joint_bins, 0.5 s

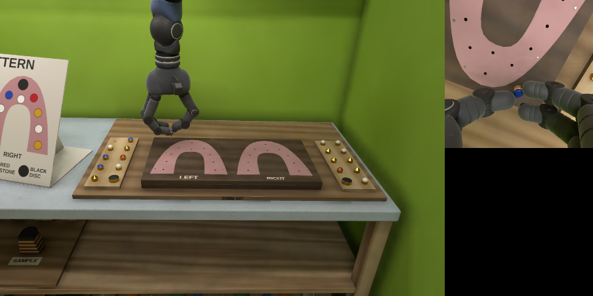R joints 84 14 -118 86 -60 -4 28, 754 7 76, 1 0 -100, -70 71 0, 5, tips 0 -16 159, 15 13 161, -15 10 159. Torso joints 940. Base. Camera 10 -442 484, 82 33 -47, 39 -92 4

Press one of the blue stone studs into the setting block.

130 148 120 130 136 129 110 3 128 128 128 128 128 128 128 128 128 127 128 128 128
